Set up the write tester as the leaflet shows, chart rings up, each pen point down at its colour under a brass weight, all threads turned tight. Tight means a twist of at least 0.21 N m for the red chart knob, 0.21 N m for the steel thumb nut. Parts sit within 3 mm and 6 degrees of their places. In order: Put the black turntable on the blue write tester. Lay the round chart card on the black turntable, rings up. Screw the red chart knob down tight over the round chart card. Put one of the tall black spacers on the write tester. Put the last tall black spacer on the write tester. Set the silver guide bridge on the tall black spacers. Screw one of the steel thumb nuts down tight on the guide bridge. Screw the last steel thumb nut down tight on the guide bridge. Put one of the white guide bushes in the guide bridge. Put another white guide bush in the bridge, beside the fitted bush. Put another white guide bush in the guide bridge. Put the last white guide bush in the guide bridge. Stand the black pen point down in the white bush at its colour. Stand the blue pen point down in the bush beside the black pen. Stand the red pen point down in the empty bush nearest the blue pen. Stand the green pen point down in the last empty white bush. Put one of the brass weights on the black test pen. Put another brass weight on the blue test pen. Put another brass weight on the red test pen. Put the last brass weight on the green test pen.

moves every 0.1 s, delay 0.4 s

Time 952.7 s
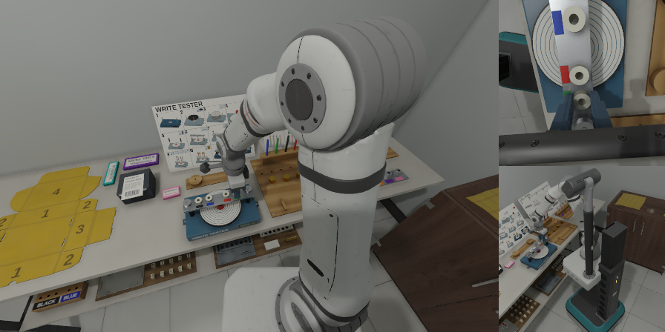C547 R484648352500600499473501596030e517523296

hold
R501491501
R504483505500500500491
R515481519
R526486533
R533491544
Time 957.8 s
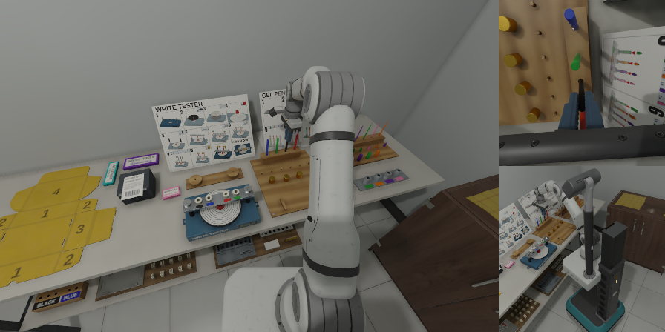C547 R540647426500600498474502596008e537550341

R471471473
R461481464
R456488459
R454492457
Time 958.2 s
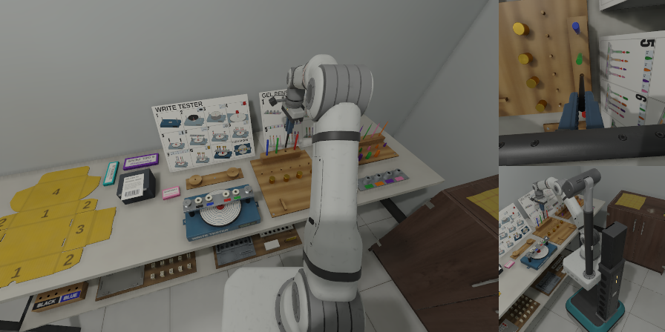C547 R537631423500600499474501596008e535543334

R454492457
R454491457
R454491457
R454492457
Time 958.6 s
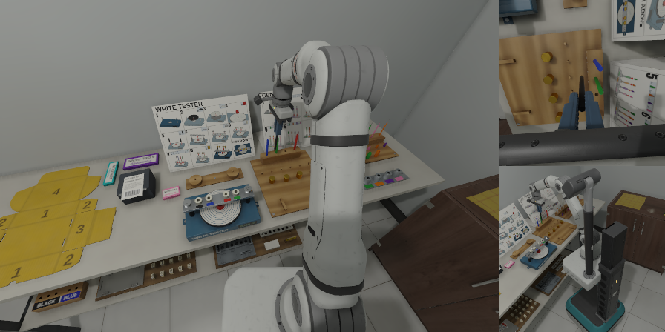C547 R520625407500600500474500596008e529532320

R454492457
R454492457
R454491457
R454491458
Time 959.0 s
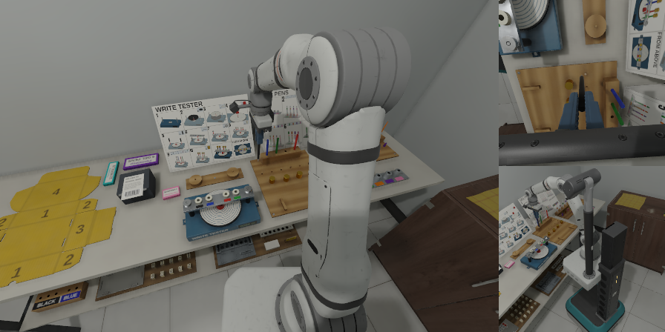C547 R501622389500600500474500596008e523526306

R454492458
R454492457
R454492457
R455494459
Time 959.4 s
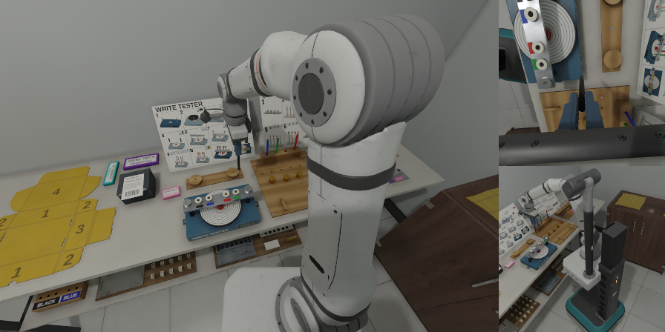C547 R481618371500600500474500596008e520522294

R458497462
R467499471
R477500480
R488501491
